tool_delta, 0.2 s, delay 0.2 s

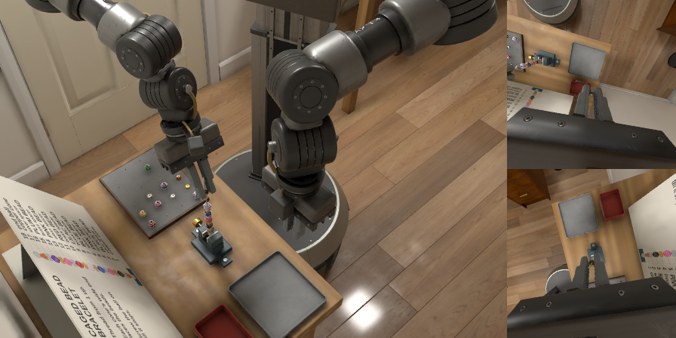R -92 838 629, 25 91 -32, -79 0 -61, 11. L 63 768 500, -1 100 0, 67 1 -74, 11. Base. Camera 1045, 0 78 63, 100 0 0

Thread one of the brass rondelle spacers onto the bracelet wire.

R486500531500500500497 L500500500500500500490 B500500500
